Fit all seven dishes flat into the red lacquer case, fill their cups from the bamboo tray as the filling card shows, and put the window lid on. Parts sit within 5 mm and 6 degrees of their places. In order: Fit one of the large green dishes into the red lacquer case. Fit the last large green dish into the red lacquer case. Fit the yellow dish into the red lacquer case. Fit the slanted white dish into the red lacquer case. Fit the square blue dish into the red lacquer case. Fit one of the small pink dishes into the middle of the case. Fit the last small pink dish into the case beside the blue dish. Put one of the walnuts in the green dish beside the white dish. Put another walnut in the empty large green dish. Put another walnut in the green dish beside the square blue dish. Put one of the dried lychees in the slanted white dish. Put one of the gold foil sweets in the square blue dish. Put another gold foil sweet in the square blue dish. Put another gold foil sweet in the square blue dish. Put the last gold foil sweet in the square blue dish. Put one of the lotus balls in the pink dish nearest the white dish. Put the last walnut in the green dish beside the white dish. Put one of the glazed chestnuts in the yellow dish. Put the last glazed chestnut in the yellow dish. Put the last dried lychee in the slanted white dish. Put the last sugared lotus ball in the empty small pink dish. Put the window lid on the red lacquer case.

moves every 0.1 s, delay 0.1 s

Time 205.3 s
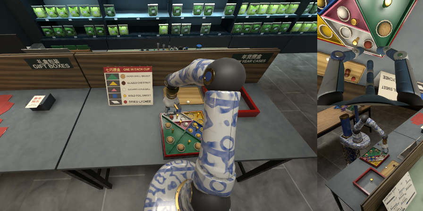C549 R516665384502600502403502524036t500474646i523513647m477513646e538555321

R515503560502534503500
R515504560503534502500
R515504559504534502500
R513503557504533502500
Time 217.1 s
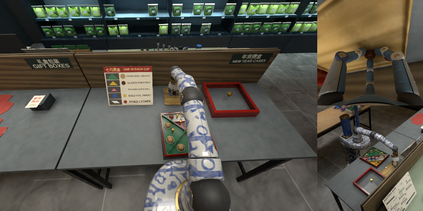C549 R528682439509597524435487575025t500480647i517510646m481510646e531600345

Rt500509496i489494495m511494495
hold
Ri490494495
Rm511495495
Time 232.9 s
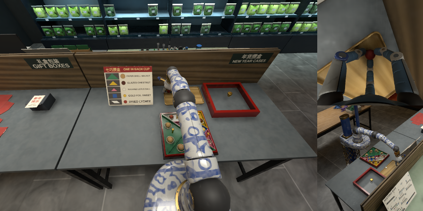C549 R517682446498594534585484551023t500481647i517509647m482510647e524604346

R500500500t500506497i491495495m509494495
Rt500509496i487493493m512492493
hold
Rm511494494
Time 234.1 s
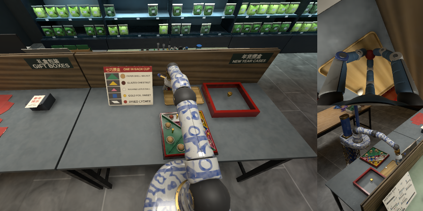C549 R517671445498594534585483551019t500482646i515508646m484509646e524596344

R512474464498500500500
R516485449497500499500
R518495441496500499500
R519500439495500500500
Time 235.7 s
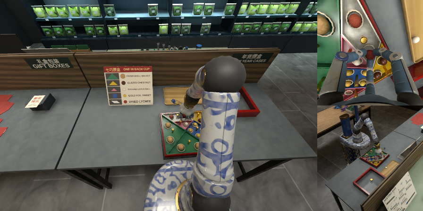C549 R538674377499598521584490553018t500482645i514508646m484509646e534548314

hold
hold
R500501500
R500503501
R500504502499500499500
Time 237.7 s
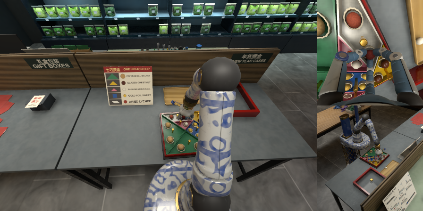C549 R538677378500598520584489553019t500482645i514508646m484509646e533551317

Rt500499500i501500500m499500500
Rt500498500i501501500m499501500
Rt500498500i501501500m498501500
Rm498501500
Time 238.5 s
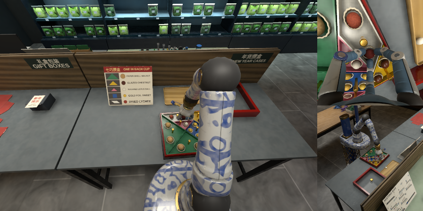C549 R538677377500598520584489553025t500479646i517509645m481510646e533550316

R501480502i502502501m500501501
R503469508499502498500t500498501m500501501
R507468520497504495500
R512481538494508492500
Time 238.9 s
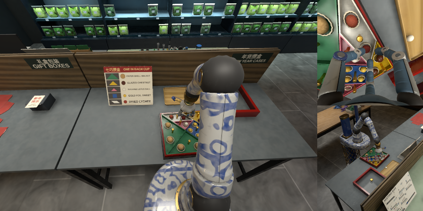C549 R539666381503598519585488551029t500477647i519511646m480511647e530547313

R517495553492511489500i501500500
R519503559491512487500
R519505558491512487500
R518505554492511489500
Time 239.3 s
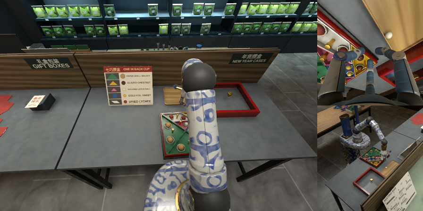C549 R547666403520598504590480539029t500477647i520511646m480511647e524566330

R515505546494509491500
R511504532496506493500
R507503519498504496500
R503502509499502498500
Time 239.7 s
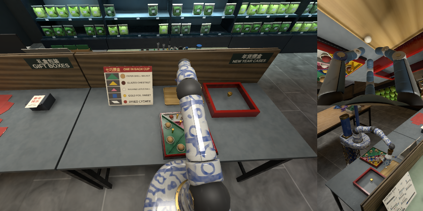C549 R552667417529595494591474532029t500477647i520511646m480511647e526589342

hold
hold
hold
hold
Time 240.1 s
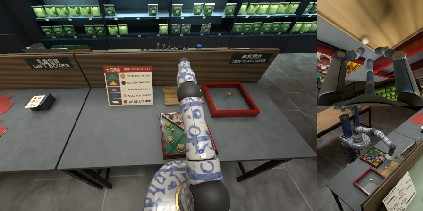C549 R552667418530595493591473531029t500477647i520511646m480511647e526591343

R499508499500504499500t500501500i499500500
R497518498500508498500
R497526498500509497500
R497528498500507498500
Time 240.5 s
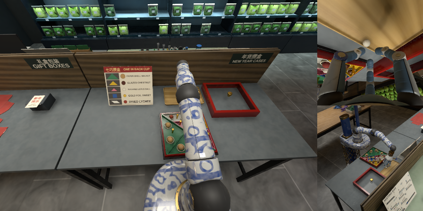C549 R552673417532594490593471523028t500478647i519511646m480511647e526596344

R498525498500504499500
R499520500
R500511500500501500500
hold
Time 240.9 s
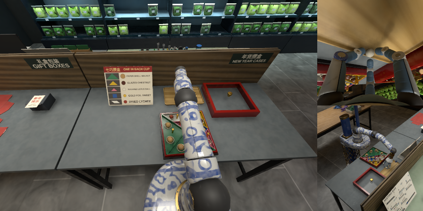C549 R551682417532594489593470519028t500479647i519511646m480511647e525602346

R501501500500500500500t500499500
hold
Rt500498500
hold
Rt500501501i498499501m503498500
R500500500t500503501i496498500m505497500
Rt500504501i496497500
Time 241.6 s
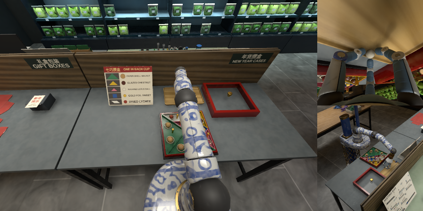C549 R551682417532594489593470519024t500480646i518510647m482510647e526603346

Rt500501500i498499499m501499499
Rt500503498i495497497m506497497
Rt500504497i494496496m507496496
Ri495497498
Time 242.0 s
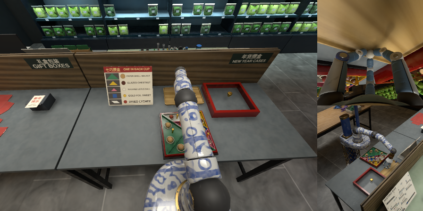C549 R551682417532594489593470519017t500483645i514508645m484509646e525603346

R500500500
Ri496498498
hold
hold
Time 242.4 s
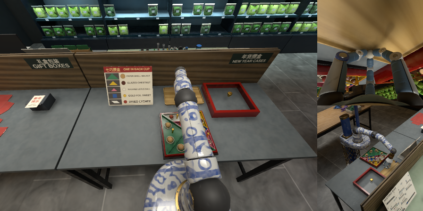C549 R551682417532594489593470519016t500484645i513508645m485508645e525602346

R500496500
R500492500
R500490500t500503499i495497498m505497498
R500491499t500504499m506497498
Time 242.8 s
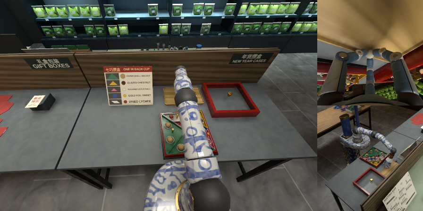C549 R551679417532594489593470519016t500483645i513508645m486508645e525601345

R500494500
hold
Ri494497497
hold
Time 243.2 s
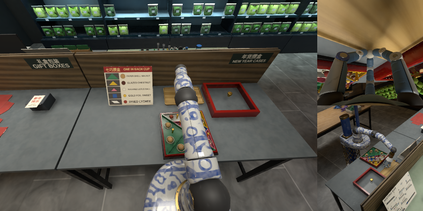C549 R551678417532594489593470519016t500484645i513507645m486508646e525600345

Rt500504498
hold
hold
R501492500
R501482499500499500500
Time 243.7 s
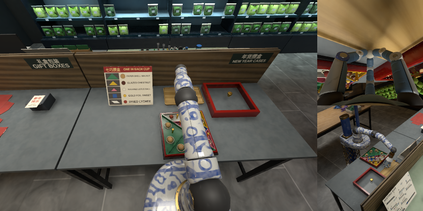C549 R551678417532594489593470519015t500484645i513507645m486508646e525600345

R502470494500496500500
R504464486500492501500
R508471475501483501500
R511484464501476502500t500505497i493495496m507495496
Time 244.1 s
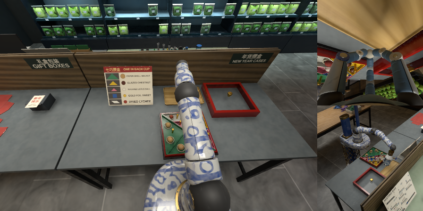C549 R553666414532594492592471527015t500484645i513507645m486508646e523581339

R513492454500470502500t500507497i491494495m509494495
R515495448500466503500
R517496444499463503500
R518496442499462503500m508495496
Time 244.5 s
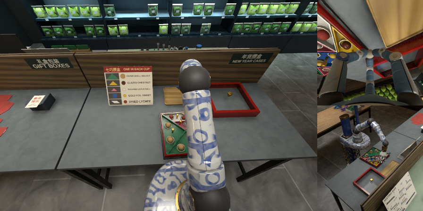C549 R558662395529595509571472565014t500484645i513507645m486507645e527555321

R517497442498462503500
R517497442498462503500
R517498442497462504500
R516501440497463504500
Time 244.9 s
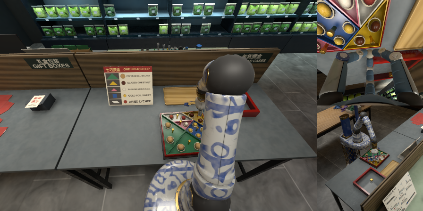C549 R565661372517596521527475593014t500484645i513507645m486507645e540541302

R514504439496464503500
R510507437496464502500
R506514441496468503500
R504523451497474503500
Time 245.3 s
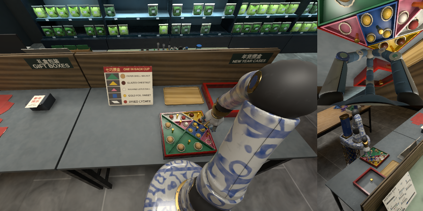C549 R569663347504597523477478595014t500484645i513507645m486507645e551536285

R503527467498482502500
R501525482498490501500
R500517493
R499509498t500505498i494495497m506496497
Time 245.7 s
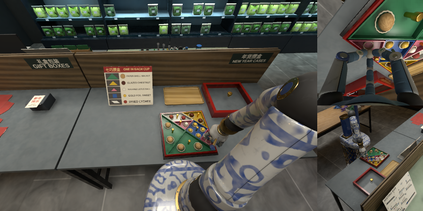C549 R570673335497598521457480588014t500484645i513507645m486507645e561540286

Rt500504498i496496498m504497498
R500500500
hold
Ri495497497
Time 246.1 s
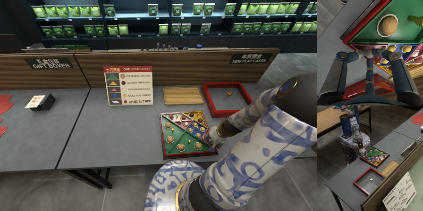C549 R570674334497598520458480588015t500483645i514506645m486507645e561540287

hold
hold
hold
R500502502
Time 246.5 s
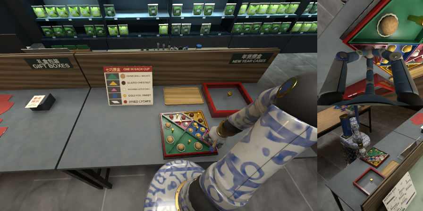C549 R570674334497598520458480588015t500484645i513507645m486507645e561540287

R499504502
R499505502
R500505502
R500505501
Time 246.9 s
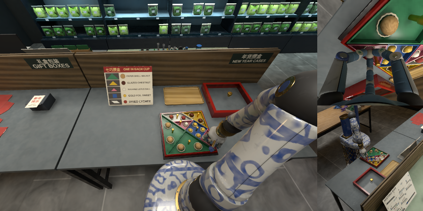C549 R569676335496598520458480588015t500484645i513507645m486507645e562541289

R500504500
hold
hold
R500500500
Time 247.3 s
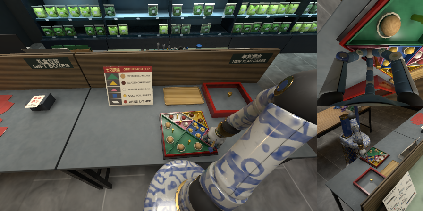C549 R570677335497598520458480588015t500484645i513507645m486507645e563542290

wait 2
Rt501504498i496497498m503497498
Rt500501499i498499499m501499499
Rt500499500i501500500m499500500
Rt500499500i501501500m499501500
Rt500498500i502501500m499501500
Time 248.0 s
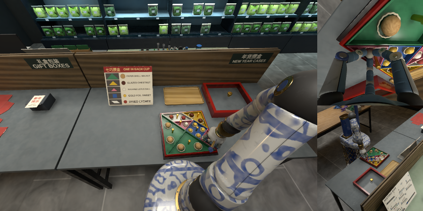C549 R570677335497598520458480588017t500483645i514507645m485508646e563542290

Rt500498500i502501500m498501500
Rt500498500m498501500
Rt500498501i503502501m497502501
R500499500t500498501
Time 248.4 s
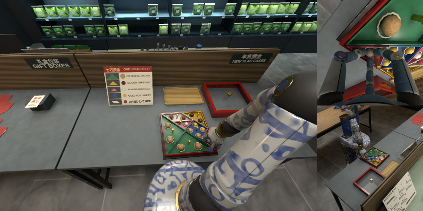C549 R570677335497598520458480588022t500480645i516509645m483509646e563542290

R500493500
R500485501
R499474503
R497465509t500499500i501501501m499501500
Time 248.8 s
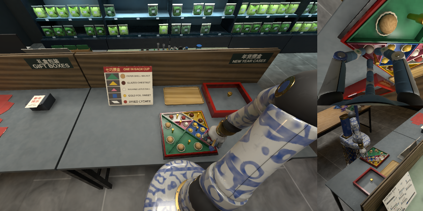C549 R569671336497598520458480589026t500479646i518510646m481510647e558539286

R492469525
R487478543498500501500
R484487555i501501500
R483492557498500500500e503511531
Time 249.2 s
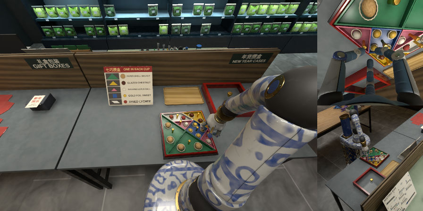C549 R565661351496598518458482589028t500478646i519511647m481511647e553538288

R482493557498500499500
R482493557498500499500
R482493558
R482493558499500500500
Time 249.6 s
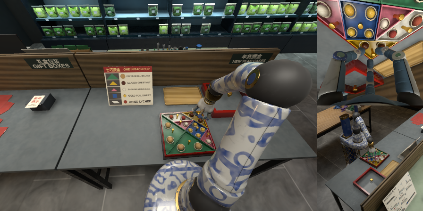C549 R557658375497599515458485589028t500478646i520511646m481511647e553544303

R483493557499500500500
R483493557499500499500
R484493552499500499500
R485494546499500500500
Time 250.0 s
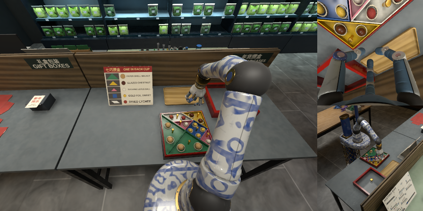C549 R550655398498599511458489590028t500478646i520511646m481511647e551555319

R489496535500500500500
R493497523
R497498512
R499499504
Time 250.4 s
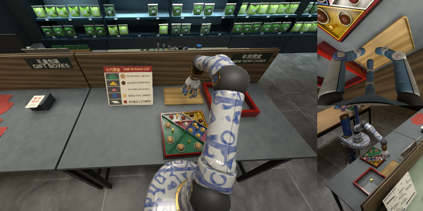C549 R547654409498599510458490590028t500478646i520511646m481511647e549563326

R500500500500500500500
hold
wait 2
B500496500
B501488500
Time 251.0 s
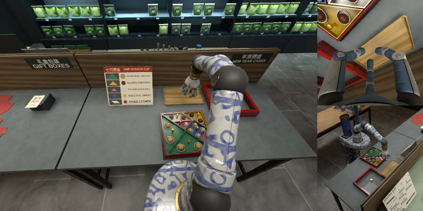C549 R547654409498599510458490590028t500478646i520511646m481511647e549563326

B501479500
B501470499
B502462499
R501499500 B502455500
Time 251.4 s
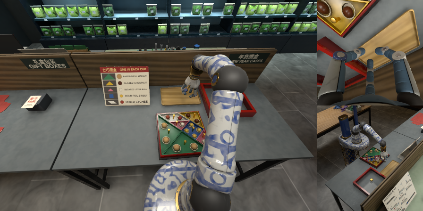C549 R547654409498599510458490590028t500478646i520511646m481511647e551563327

B503449500
B503444499
B503441499
B502438499
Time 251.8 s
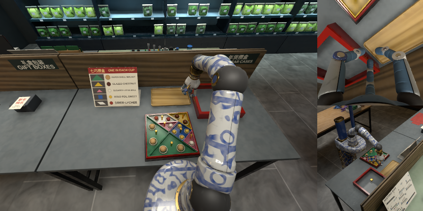C549 R547654409498599510458490590028t500478646i520511646m481511647e552563327

B503439499
B503440499
B503443500
B502446500
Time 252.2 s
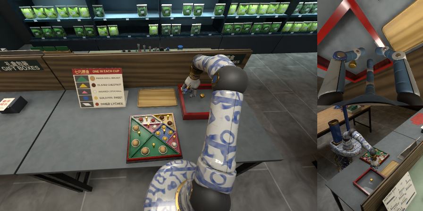C549 R547654409498599510458490590028t500478646i520511646m481511647e552563326

B502454499
B502459499
B502468499
B501476500
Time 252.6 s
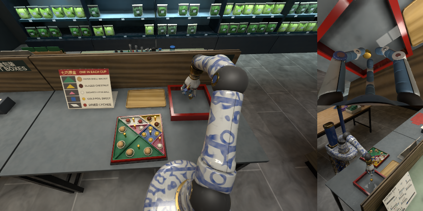C549 R547654409498599510458490590028t500478646i520511646m481511647e550563326

B501485500
hold
R499500500
hold
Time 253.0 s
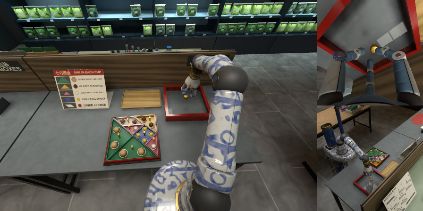C549 R547654409497599510458490590028t500478646i520511646m481511647e548563326

hold
hold
hold
R498500509497500499500t500498500i501501500m499501500
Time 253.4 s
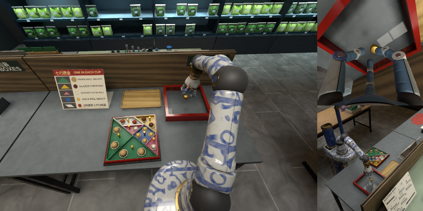C549 R547654409498599510458490590028t500478646i520511646m481511647e548563326

R497502517493500498500t500492500i506504500m494504500
R497507519492499498500t500491500i507504500m493504500
R497510515494499499500
R498507509497500499500
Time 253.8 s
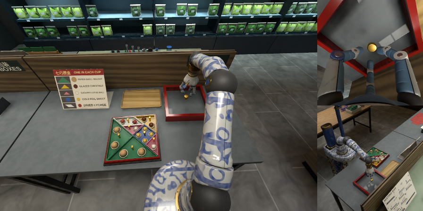C549 R546656414499600502457498590042t500470646i525514646m475515647e546575335

hold
hold
hold
hold
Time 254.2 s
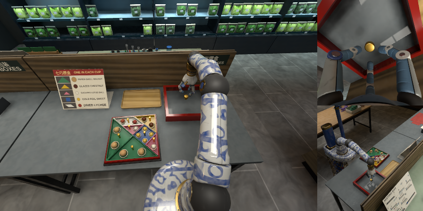C549 R545657416500600500457500590045t500469646i527515647m474515647e545577337

hold
R500507498
R500514498
R500518498
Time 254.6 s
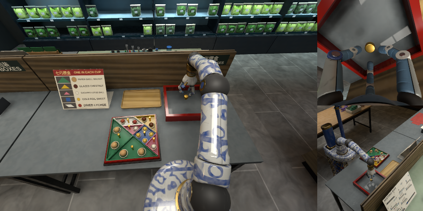C549 R545660416500600500457500590046t500469646i527515647m474515647e545577337

R500519499
R500517499
R500513499
R500507500
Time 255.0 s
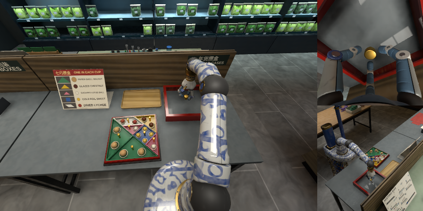C549 R545667415500600500457500590046t500469646i527515647m474515647e545579338

R500503500
hold
hold
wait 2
Rt500502500i498499500m502499500
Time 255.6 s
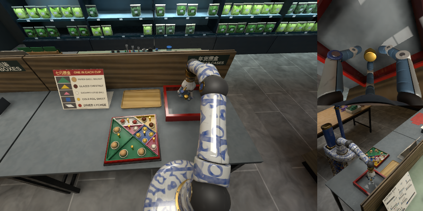C549 R545667415500600500457500590045t500469646i527515647m474515647e545580338

Rt500507500i493496500m507496500
Rt500511500i490494500m510494500
Rt500511500i490494500m510494500
Rt500502500i497498499m503498499
Rt500507496i488493493m512493493
